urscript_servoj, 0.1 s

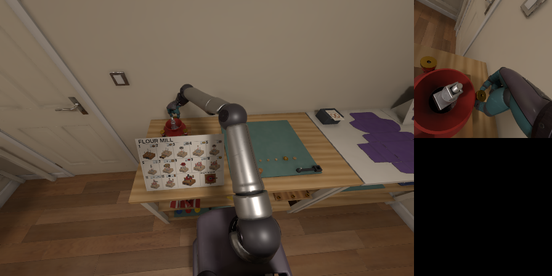R joints -5 65 36 43 -8 48 -43, 722 304 159, 0 -1 -100, 49 87 0, 14, tips 16 26 125, 16 65 126, 7 45 70, -10 42 62, -21 41 56. Torso joints 727. Base. Camera 21 149 759, 65 -5 -76, -8 -100 0
servoj([-0.0941, 1.1403, 0.6198, 0.7515, -0.1444, 0.8414, -0.7484])
rq_move(219)
set_thumb([0.016, 0.026, 0.125])
set_index([0.016, 0.065, 0.126])
set_middle([0.007, 0.045, 0.070])
set_ring([-0.010, 0.042, 0.062])
set_little([-0.021, 0.041, 0.056])
set_torso([0.727])
set_base([0.000, 0.000, 0.0000])

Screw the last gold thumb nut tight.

servoj([-0.0945, 1.1394, 0.6192, 0.7521, -0.1446, 0.8417, -0.7468])
rq_move(205)
set_thumb([0.014, 0.023, 0.124])
set_index([0.016, 0.069, 0.125])
set_middle([0.007, 0.045, 0.069])
set_base([0.000, 0.000, -0.0002])
